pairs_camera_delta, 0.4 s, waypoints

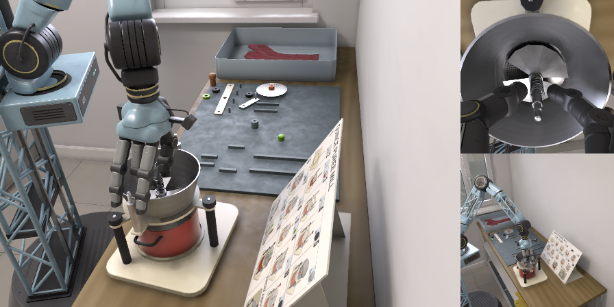R -153 43 879, 5 85 53, -41 50 -76, 25, tips 0 -25 176, 30 103 173, 0 23 178, -30 100 174. Base. Camera 711, -7 -83 -56

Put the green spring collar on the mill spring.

position x=+0 y=-2 z=-1 grip=+8 thumb thumb_x=+0 thumb_y=-5 thumb_z=+0 index index_x=+0 index_y=+21 index_z=-15 middle middle_x=+0 middle_y=+3 middle_z=+0 ring ring_x=+0 ring_y=+23 ring_z=-15 | base forward=+0 left=+0 turn_left=+0.0
